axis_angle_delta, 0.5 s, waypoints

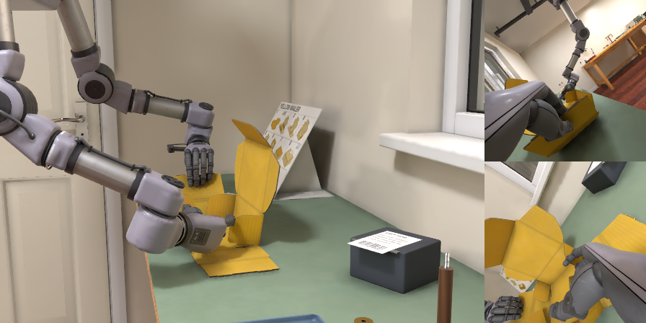R 387 -78 880, -2 100 -1, 93 1 -37, 48, tips 15 6 125, 25 94 124, 5 43 74, -11 40 66, -27 38 60. L 360 222 889, -1 -55 -83, 2 83 -55, 0, tips 16 -40 124, 21 -53 126, 5 -52 125, -11 -50 122, -29 -50 109. Base. Camera 366 -1242 1180, 8 98 -16, 100 -9 -1

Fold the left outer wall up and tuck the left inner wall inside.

right position: -0.6 0.0 0.0; rotation: 0.06 -1.00 -0.01 3.0; gripper: 4.8; thumb: 0.0 -0.2 0.0; index: -0.1 -0.3 0.2; middle: 0.0 0.0 0.0; ring: 0.0 0.0 0.0; little: 0.0 0.0 0.0
left position: 0.0 0.0 0.0; rotation: 0.26 0.14 -0.96 0.1; thumb: 0.1 -1.8 -0.7; index: -0.1 1.5 -0.5; middle: 0.0 0.2 -0.2; ring: -0.1 0.1 0.0; little: -0.1 0.0 0.0
base: 0.0 0.0 0.0
